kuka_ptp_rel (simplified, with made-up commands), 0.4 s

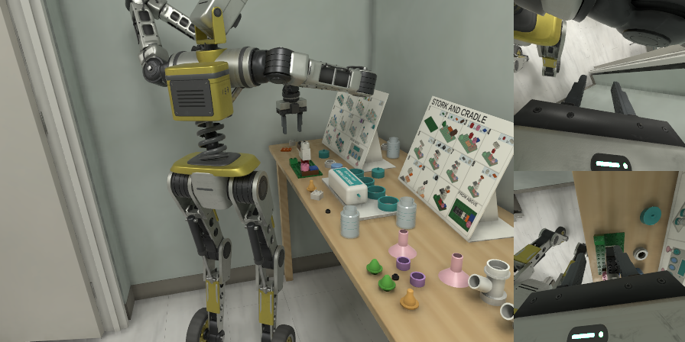R joints 61 53 -75 132 -110 92 39, 320 -167 150, 4 4 -100, 61 -80 0, 52. L joints 159 27 -136 138 -25 87 -116, 156 204 352, -49 38 -78, 9 92 39, 46. Torso joints 456. Base. Camera -1095 -613 552, 86 37 -36, 37 -93 -9

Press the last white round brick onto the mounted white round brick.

R: PTP_REL {A1 -0.38, A2 -2.43, A3 0.07, A4 -5.53, A5 -1.96, A6 -2.51, A7 -2.66}
L: PTP_REL {A1 -0.04, A2 -0.01, A3 -0.03, A4 -0.05, A5 -0.03, A6 0.02, A7 -0.03}
